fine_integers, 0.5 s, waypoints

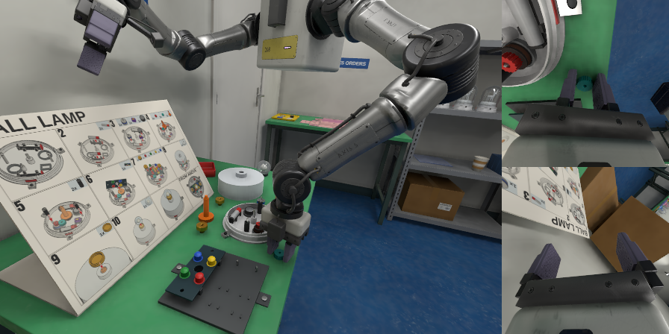R 661 185 403, 35 55 -76, -24 83 50, 94. L 353 452 16, -1 0 -100, -41 91 0, 29. Base. Camera 655 778 380, -49 -79 -36, -86 51 7
66140,18530,40258,-1852,26095,7801,9400,35316,45223,1557,6632,-30625,8,2943,0,0,0

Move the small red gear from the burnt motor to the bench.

66139,18528,40256,-1852,26095,7800,9400,35457,44263,4473,8596,-30243,12,2143,-4,-3,2
